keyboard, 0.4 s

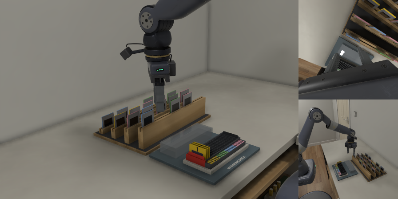R 17 312 860, 1 100 0, -7 0 100, 56. Base. Camera 458, -1 33 94, 100 3 0

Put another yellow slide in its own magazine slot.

> a43 f1 w33 e17
